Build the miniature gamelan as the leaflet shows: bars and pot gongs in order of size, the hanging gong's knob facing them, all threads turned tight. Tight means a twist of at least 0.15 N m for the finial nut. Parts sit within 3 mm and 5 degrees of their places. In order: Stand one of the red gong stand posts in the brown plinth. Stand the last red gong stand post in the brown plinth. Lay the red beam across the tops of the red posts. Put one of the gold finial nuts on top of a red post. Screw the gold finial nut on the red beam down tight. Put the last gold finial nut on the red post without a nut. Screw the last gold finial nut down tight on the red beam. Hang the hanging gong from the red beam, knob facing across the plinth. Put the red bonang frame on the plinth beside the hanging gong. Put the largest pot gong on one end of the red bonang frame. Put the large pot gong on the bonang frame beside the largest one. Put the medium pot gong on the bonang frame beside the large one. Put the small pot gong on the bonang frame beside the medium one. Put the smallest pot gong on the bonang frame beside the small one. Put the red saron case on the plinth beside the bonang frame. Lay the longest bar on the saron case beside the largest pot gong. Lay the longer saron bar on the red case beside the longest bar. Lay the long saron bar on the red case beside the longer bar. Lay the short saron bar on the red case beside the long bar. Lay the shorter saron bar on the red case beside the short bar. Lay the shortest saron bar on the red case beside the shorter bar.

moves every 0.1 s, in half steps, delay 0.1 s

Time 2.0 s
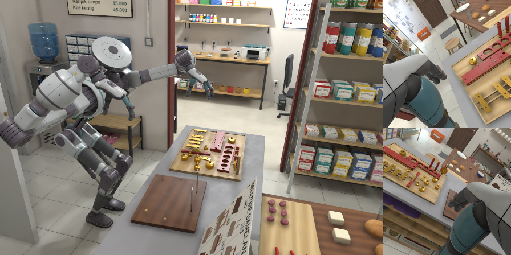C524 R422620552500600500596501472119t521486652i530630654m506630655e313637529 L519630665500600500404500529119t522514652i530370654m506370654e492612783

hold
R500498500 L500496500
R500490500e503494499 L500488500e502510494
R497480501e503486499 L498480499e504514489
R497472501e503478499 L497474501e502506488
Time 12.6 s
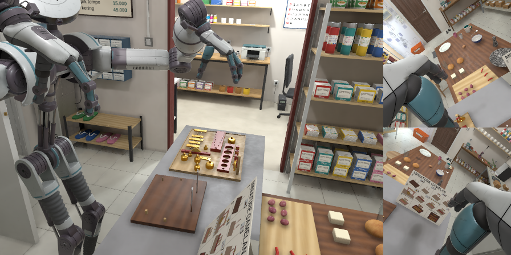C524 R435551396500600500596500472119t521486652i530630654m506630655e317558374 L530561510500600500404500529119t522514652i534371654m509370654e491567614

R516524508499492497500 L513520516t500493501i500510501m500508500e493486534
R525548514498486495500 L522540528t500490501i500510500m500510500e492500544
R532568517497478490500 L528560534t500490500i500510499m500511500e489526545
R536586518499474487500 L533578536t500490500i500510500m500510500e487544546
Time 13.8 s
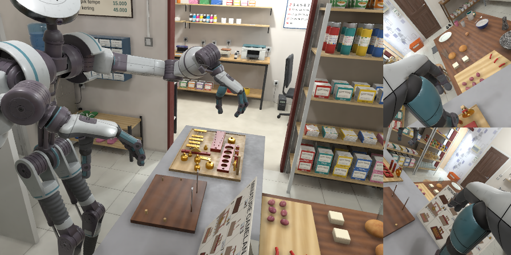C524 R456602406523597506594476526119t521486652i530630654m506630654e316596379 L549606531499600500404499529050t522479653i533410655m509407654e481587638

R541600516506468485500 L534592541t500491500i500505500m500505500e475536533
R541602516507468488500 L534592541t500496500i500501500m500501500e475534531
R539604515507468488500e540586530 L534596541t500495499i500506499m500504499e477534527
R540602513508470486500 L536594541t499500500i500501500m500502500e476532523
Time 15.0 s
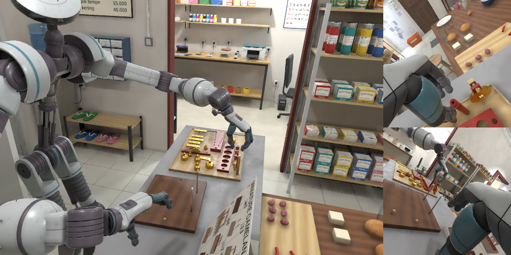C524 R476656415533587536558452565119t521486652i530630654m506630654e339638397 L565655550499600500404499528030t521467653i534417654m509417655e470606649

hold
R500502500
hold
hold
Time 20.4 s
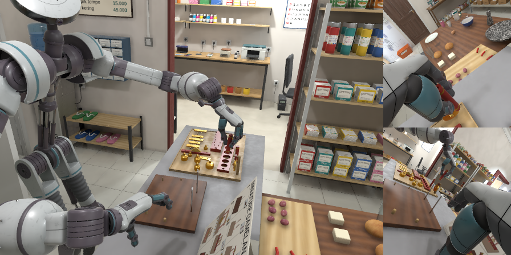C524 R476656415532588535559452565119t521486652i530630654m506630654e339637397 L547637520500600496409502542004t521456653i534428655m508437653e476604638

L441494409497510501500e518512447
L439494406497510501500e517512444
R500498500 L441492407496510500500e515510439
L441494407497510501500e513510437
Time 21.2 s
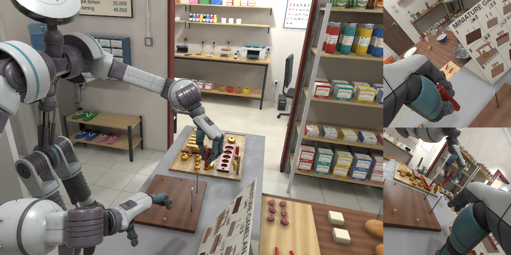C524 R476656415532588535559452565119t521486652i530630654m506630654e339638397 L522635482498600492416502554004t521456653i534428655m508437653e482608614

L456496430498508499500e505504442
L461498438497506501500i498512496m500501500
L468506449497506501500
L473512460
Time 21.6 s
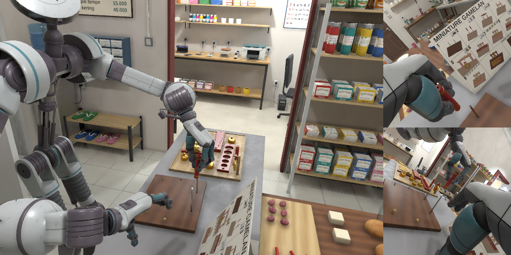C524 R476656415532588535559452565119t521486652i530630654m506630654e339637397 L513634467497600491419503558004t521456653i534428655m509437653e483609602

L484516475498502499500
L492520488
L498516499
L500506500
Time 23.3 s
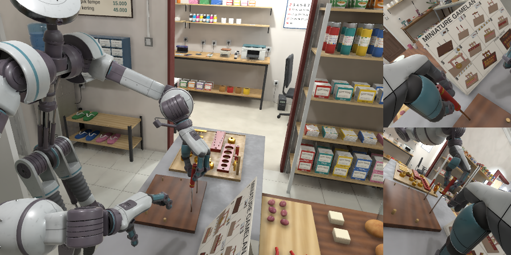C524 R476656415532588535559452565119t521486652i530630654m506630654e339637397 L510640463497600492420503560004t521457653i535428655m509437653e482612596

L500512500
L500512500
L500514500
L500514500
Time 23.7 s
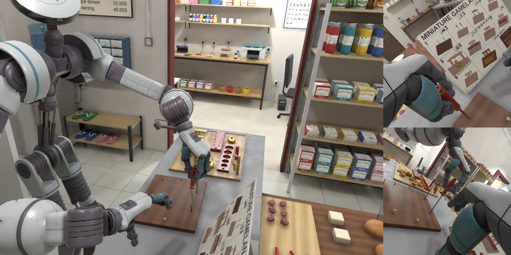C524 R476656415532588535559452565119t521486652i530630654m506630654e339637397 L510642463497600492420503560004t521457653i535428655m509437653e482613596

L500510500e501498503
hold
hold
hold
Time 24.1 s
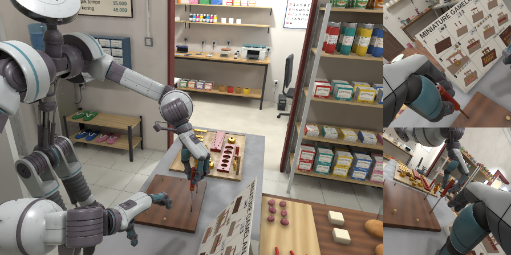C524 R476656415532588535559452565119t521486652i530630654m506630654e339637397 L510644463497600492420503560004t521457653i535428655m509437653e482614596

Lt506487497i497512496m500499500
hold
L500510500
L500528500497500501500
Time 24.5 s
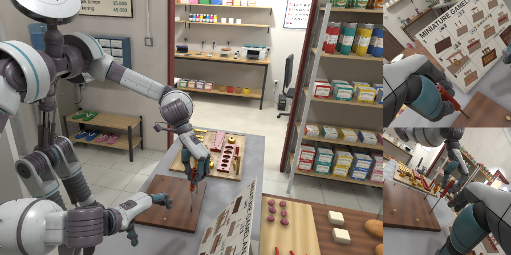C524 R476656415532588535559452565119t521486652i530630654m506630654e339637397 L510644463497600492420503560004t522457653i534428655m509436653e482613596

L499542502497500503500
L501546503t504488496i497513495m500503498
L502546501
L502548501
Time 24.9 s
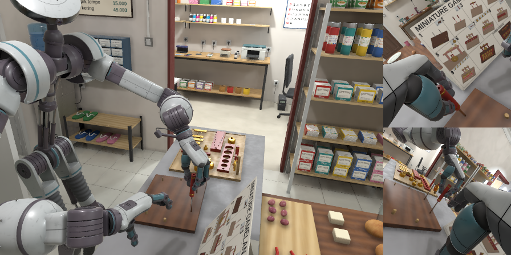C524 R476656415532588535559452565119t521486652i530630654m506630654e339637397 L510652463496599491420502560004t522457653i534428655m509437653e480618598

L500550500
L502546501e492512503
L502542501
L502536501
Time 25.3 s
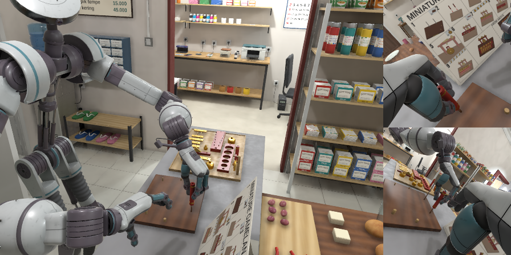C524 R476656415532588535559452565119t521486652i530630654m506630654e339637397 L510662463496599491420502560004t522458653i534428655m509439651e477622598

L500534500
L502524501
L502516501
L499510502
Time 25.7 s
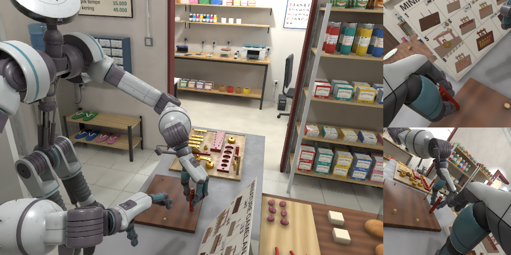C524 R476656415532588535559452565119t521486652i530630654m506630654e339637397 L510668463496599490420503560004t523458653i534428655m509439651e476625598

L500508500
L502504501
hold
hold
Lt502490497i498509497
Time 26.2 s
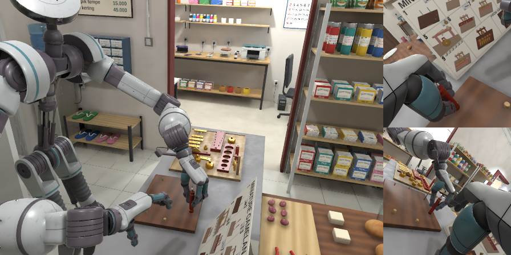C524 R476656415532588535559452565119t521486652i530630654m506630654e339637397 L510670463496599490420503560004t523458653i533428655m509439651e475625599

Lt501496499i499503499
Lt500501500i500499500
Lm500499500
Lt500501500i500499500m500498500
Lt500501500
Lt500503500i500497500m500496501
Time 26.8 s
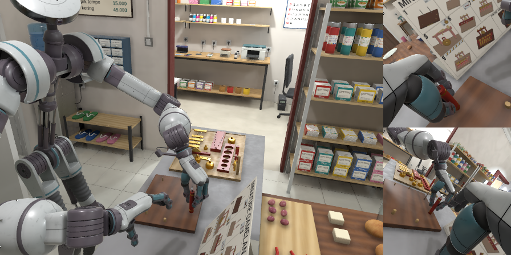C524 R476656415532588535559452565119t521486652i530630654m506630654e339637397 L510670463496599490420503559008t522460654i534426655m509437651e475625599

Lt500506499i500494499m500490501
Lt500508499i500491499m500484502
Lt499506500i500493500m501484502
Lt499502500
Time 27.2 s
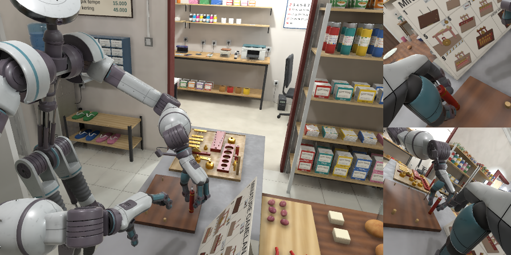C524 R476656415532588535559452565119t521486652i530630654m506630654e339637397 L510670463496599490420503559027t522467653i534418654m509422653e475625599

Lm500495501
L498496499
L498480499
L500458500
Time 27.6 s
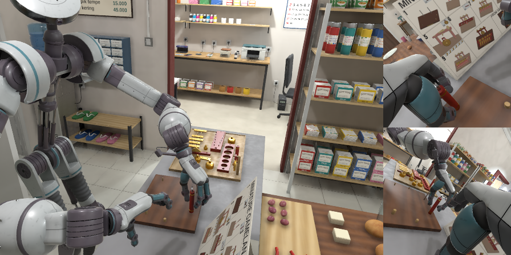C524 R476656415532588535559452565119t521486652i530630654m506630654e339637397 L510669463496599490420503559030t521467653i534417655m509417654e475625599

L502434501e520468499
L501416503e524458498
L510408514
L519414533502498501500
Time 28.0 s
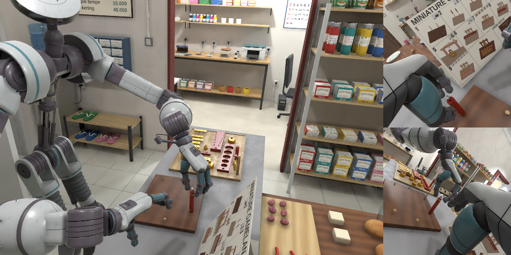C524 R476656415532588535559452565119t521486652i530630654m506630654e339637397 L510654463496599490420503559030t521467653i534417655m509417654e479620598

L534442562504494501500
L549470585503490499500e505474564
L555494596503490499500
L557500597502490501500
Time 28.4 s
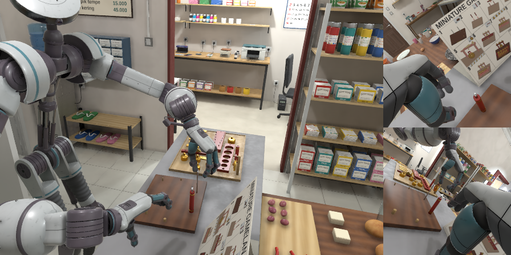C524 R476656415532588536559452565119t521486652i530630654m506630654e339638397 L519644478498600492417503555030t521467653i534417655m509417654e481613608

L555504596502490501500
L555510596504490500500e486486572
L555510596504490500500e486484570
L555508596503490499500e483484566
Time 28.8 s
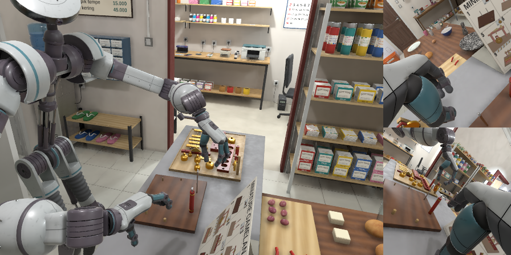C524 R476655415533588535559452565119t521486652i530630654m506630654e339637397 L533645501498600494412502548030t521467653i534417655m509417654e478609627

L554512595503492499500
L555508596503490499500
L555510596504490501500
L555510596504490501500e482484553
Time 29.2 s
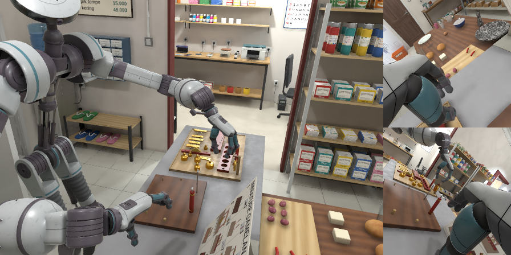C524 R476656415532588535559452565119t521486652i530630654m506630654e339637397 L543647520499600495410501543030t521467653i534417655m509417654e475608638

L555508596503490499500e483482551
L555510596503490499500e482486547
L554514595503490499500e482488542
L554512593503490499500
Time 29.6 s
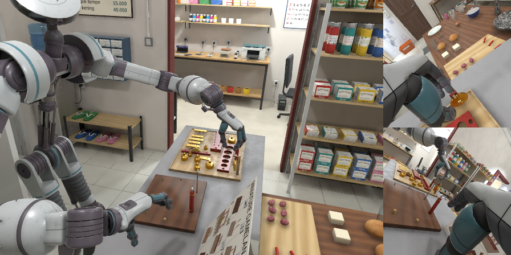C524 R476656415532588535559452565119t521486652i530630654m506630654e339638397 L555649540499600497407500536030t521467653i534417655m509417654e471605648

L550514588503492499500
L544518577503492499500
L531524554503494499500
L519524533
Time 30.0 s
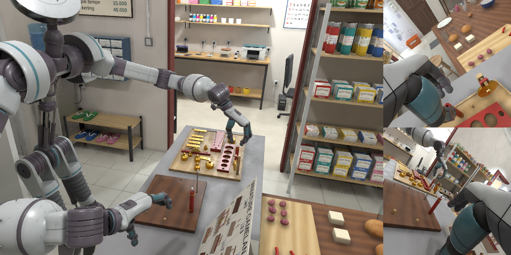C524 R476656415532588535559452565119t521486652i530630654m506630654e339637397 L566652558500600499405500530030t521467653i534417655m509417654e467603655

L510516514
L503506503500498500500
L500500500
hold
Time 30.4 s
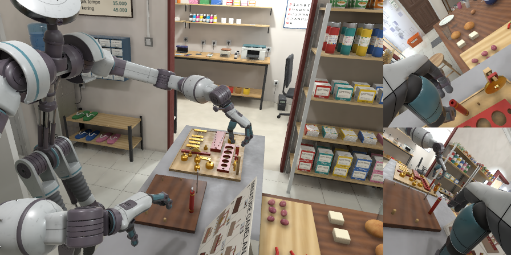C524 R476656415532588535559452565119t521486652i530630654m506630654e339637397 L568655561500600499404500529030t521467653i534417655m509417654e466604656

L500502500
L501520498
L501540498
L501550498e498512495
L500550500501500498500
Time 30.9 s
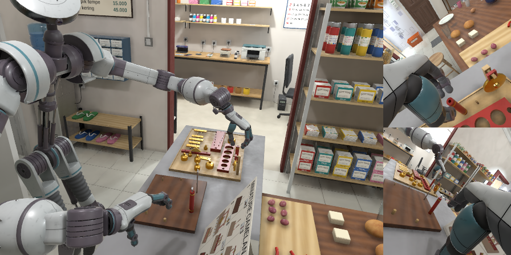C524 R476656415532588535559452565119t521486652i530630654m506630654e339637397 L568660561500600499404500529030t521467653i534417655m509417654e466606656

L500544500
L499538502
L501524498500500500500
L500518500
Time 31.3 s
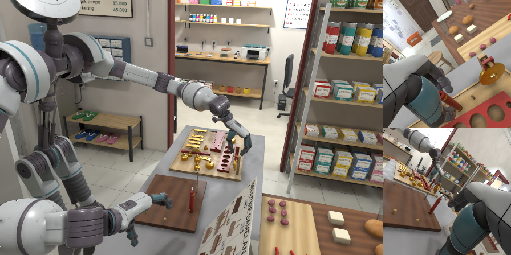C524 R476656415532588535559452565119t521486652i530630654m506630654e339637397 L568670561500600499404500529030t521467653i534417655m509417654e465609654

L498512499
hold
L500500500
hold
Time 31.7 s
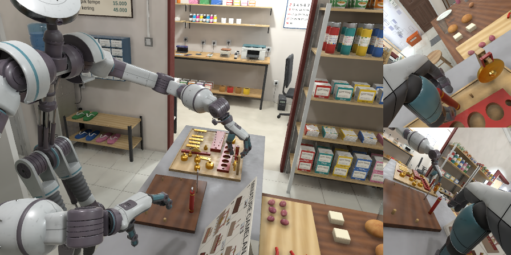C524 R476656415532588535559452565119t521486652i530630654m506630654e339637397 L568672561500600499404500529030t521467653i534417655m509417654e465610654

Lt500499501i500502500m500501501
Lt500496501i500506500m500504501
Lt500495500m500505500
Lt500494500i500506500m500506500
Lt500494500i500506500m500506500
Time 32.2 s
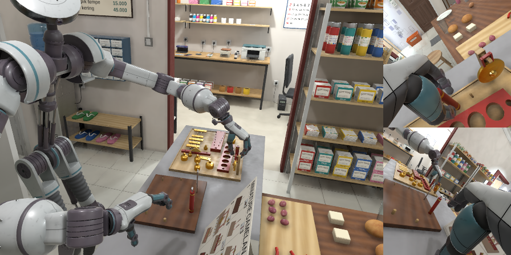C524 R476656415532588535559452565119t521486652i530630654m506630654e339637397 L568672561500600499404500529023t521464654i534421655m509420655e465610654

Li500506500m500506500
Lt500495500i500506500m500506500
Lt500499500i500501500m500506500
Lm500506499
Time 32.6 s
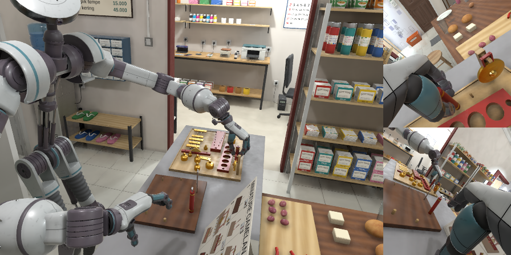C524 R476656415532588535559452565119t521486652i530630654m506630654e339637397 L568672561500600499404500529011t521459654i534427655m509428655e465610654

Lm500506499
Lt501492498i499506499m500502499
Lt501488497i499508498m500501499
Lt501487496i499508497m500501498
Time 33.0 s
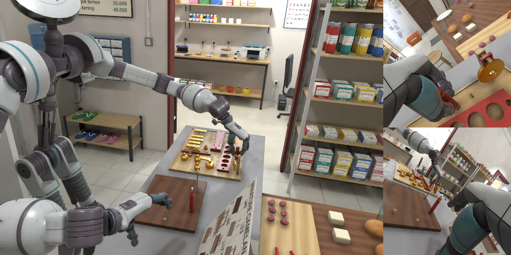C524 R476656415532588535559452565119t521486652i530630654m506630654e339637397 L568672561500600499404500529008t521459654i534427655m509434654e465610654

L500494500i499509497m500503498
L500488500t502489497
L500474500
L500464500i497509497
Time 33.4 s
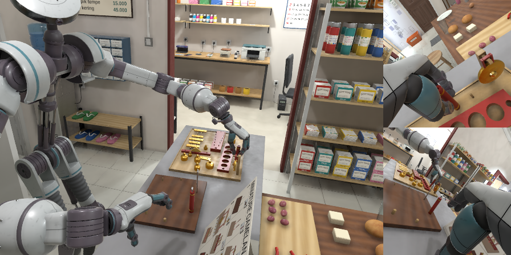C524 R476656415532588535559452565119t521486652i530630654m506630654e339637397 L568670561500600499404500529005t520456653i535428655m509434653e465609655

L500458500
L500464500
L500480500
hold
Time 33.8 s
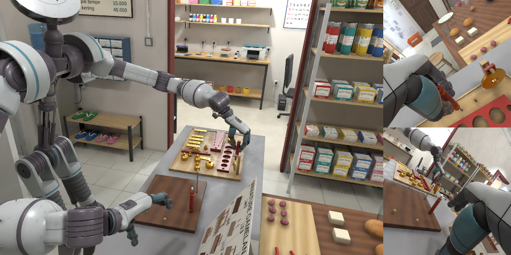C524 R476656415532588535559452565119t521486652i530630654m506630654e339637397 L568663561500600499404500529005t520456653i534428655m509434653e465607655

L500500500t504489497m500501500
hold
L500496500
L499482497
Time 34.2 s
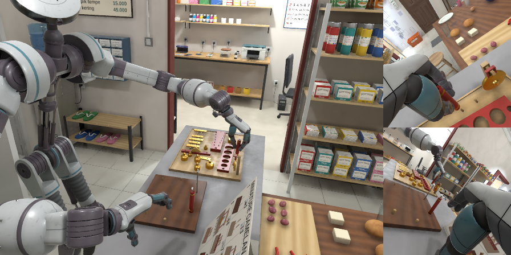C524 R476656415532588535559452565119t521486652i530630654m506630654e339637397 L568662561500600499404500529005t520456653i534428655m509434654e466606655

L495462492e507482505
L483446476500502500500e507476503
L468440460498504499500
L454440440498506499500
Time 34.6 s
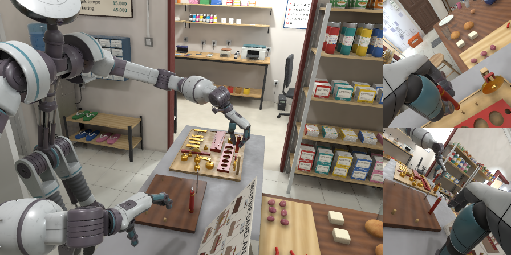C524 R476656415532588535559452565119t521486652i530630654m506630654e339638397 L566655559500600499404500529005t521456653i534428655m509434654e467603656

L444456427498506499500i498510497
L440466417498506499500t504487496i498511496m500502499
L438474414497506501500t504486496i498512496m499503499e518502470
L437480414497506501500t504485496e519504467
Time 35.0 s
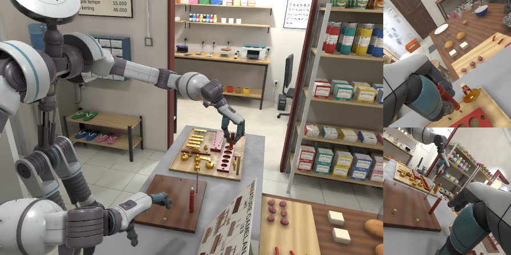C524 R476656415532588535559452565119t521486652i530630654m506630654e339637397 L555644544502600498406502533005t521456653i534428655m509434654e469603652

L436484416498506499500i497512496e519510462
L435484413498506499500m500502499e518514458
L437482414497506501500e520512454
L437484414497506501500e519510450
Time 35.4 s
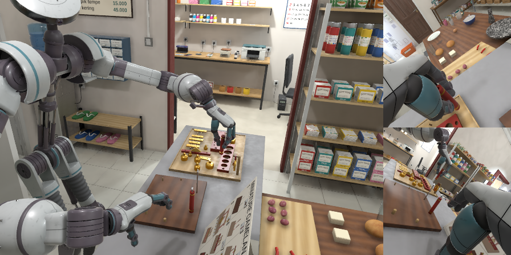C524 R476656415532588535559452565119t521486652i530630654m506630654e339637397 L541640525502600496407503537004t521455653i535427656m508435653e473605644

L436488416498506499500e518512447
L441488420498506499500t504488497m501500500e518512447
L446490428497506501500t504486495i497513495e516512448
L451494437497506501500e511510453
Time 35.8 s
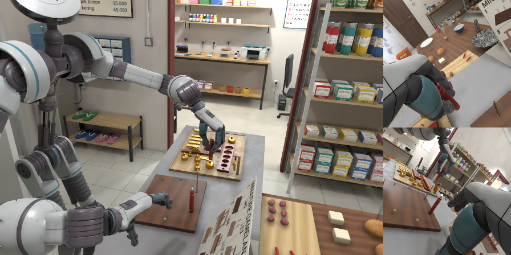C524 R476656415532588535559452565119t521486652i530630654m506630654e339637397 L527637507502600494409505541004t521455653i535427656m509435653e477607633

L459496446498504499500t504490497i497511496m500499500e509508459
L466502455498504499500e507510464
L471508463e504512472
L483510476
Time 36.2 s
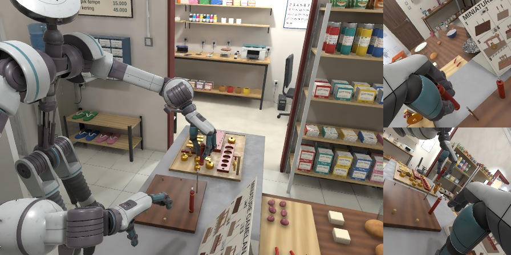C524 R476656415532588535559452565119t521486652i530630654m506630654e339637397 L518636495502600492411505544005t521456653i534427656m509435653e479609624

L492514488
L497512497
hold
hold
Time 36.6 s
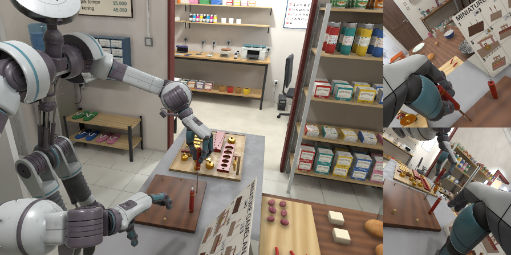C524 R476656415532588535559452565119t521486652i530630654m506630654e339637397 L515639492502600492411505545005t521456653i534427656m509434653e479611621

hold
L497502501
L497504503499500497500
hold
L499500502500500500500
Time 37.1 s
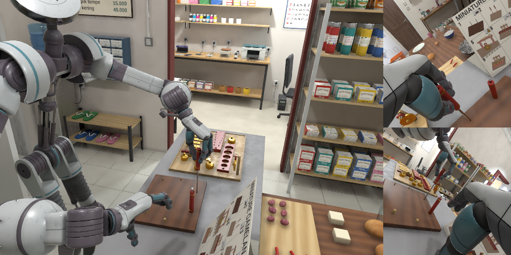C524 R476656415532588535559452565119t521486652i530630654m506630654e339637397 L515639492503600492411506545005t521456653i534427656m509434653e479612621

hold
hold
L500502500
L500504500
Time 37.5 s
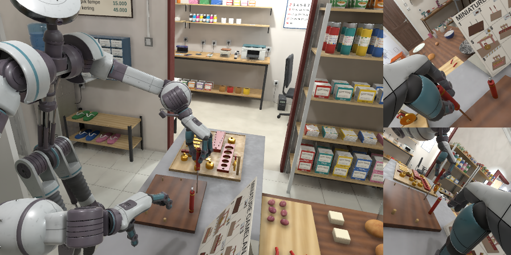C524 R476656415532588535559452565119t521486652i530630654m506630654e339637397 L515639492503600492411506545005t521456653i534427656m509434653e479612622

L500504500
L500506500
L500510500
L500514500
